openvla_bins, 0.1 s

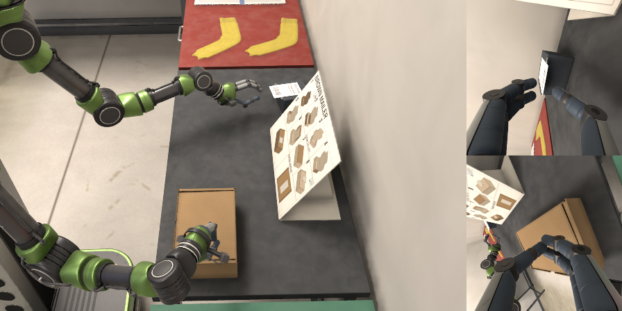R -54 220 1188, 28 9 96, -29 96 0, 0, tips 0 -4 144, 12 4 146, -12 4 146. L 89 -236 1731, 96 -7 25, -11 76 64, 24, tips 0 21 145, 12 -20 146, -12 -20 146. Base. Camera 1151, -1 -70 -71

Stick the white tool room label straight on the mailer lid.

128 128 128 128 128 128 1 128 128 128 128 128 128 128 128 128 129 128 129 129 128 129 48 128 128 128 128 128 128 128 128 128 128 128 128
